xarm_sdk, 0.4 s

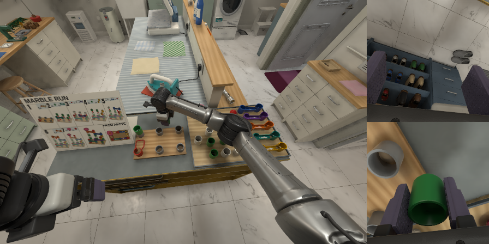R 613 -45 87, 0 0 -100, 89 -46 0, 39. L 300 205 339, 0 0 -100, 0 -100 0, 94. Base. Head -18 57. Camera 226 -21 656, 51 -17 -84, -31 -95 0
right.set_servo_cartesian([613.0, -45.4, 87.2, 179.8, 0.0, 62.8])
right.set_gripper_position(353)
left.set_servo_cartesian([299.6, 205.1, 338.6, 180.0, 0.1, 0.0])
left.set_gripper_position(850)
base.move(0.0, 0.0, 0.0)
head.move(-17.9, 57.5)

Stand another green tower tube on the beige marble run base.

right.set_servo_cartesian([584.6, 5.2, 103.2, 180.0, 0.1, 62.8])
right.set_gripper_position(263)
left.set_servo_cartesian([299.6, 205.1, 338.9, 180.0, 0.0, 0.0])
base.move(0.0, 0.2, 0.0)
